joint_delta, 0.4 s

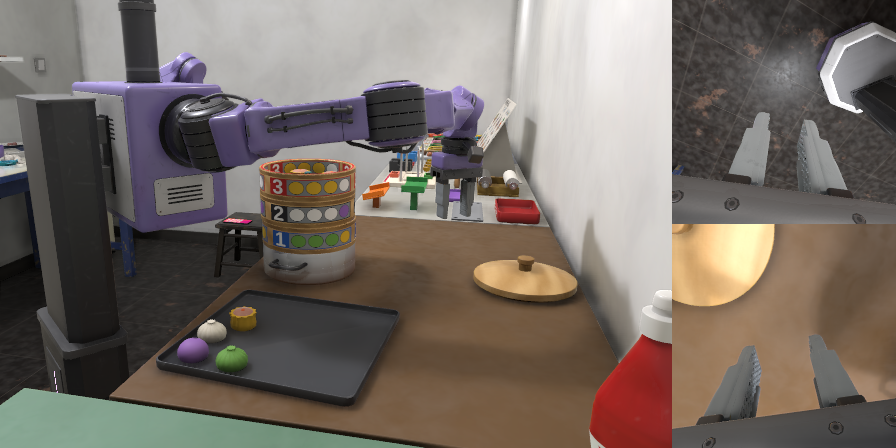R joints 105 57 74 86 -48 -105 -12, 556 -345 1019, 0 0 -100, -95 30 0, 46. L joints 133 104 71 134 39 149 -62, 317 389 1092, 0 0 -100, -57 -82 0, 28. Torso joints 785. Base. Camera -341 -1074 1303, 60 75 -27, 78 -62 0

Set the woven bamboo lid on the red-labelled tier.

R446493502296482531368499 B500500500
